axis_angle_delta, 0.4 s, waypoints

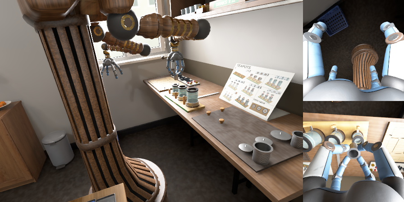R 661 158 223, -1 -1 -100, 83 56 -1, 41, tips 0 -30 178, 30 0 178, 0 30 178, -30 -1 178. L 267 688 208, 0 0 -100, 100 7 0, 195, tips 0 110 179, 110 0 179, 0 -110 179, -110 0 179. Base. Camera -200 -908 570, 45 80 -39, 84 -52 -12

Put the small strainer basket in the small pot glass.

right position: 0.4 2.3 -3.6; rotation: 0.57 -0.82 0.07 0.8; gripper: 2.6; thumb: 0.0 0.4 -0.2; index: -0.9 0.0 -0.4; middle: 0.0 -0.7 -0.3; ring: 0.8 0.0 -0.4
left position: 0.0 0.0 0.0
base: 0.0 0.0 0.0
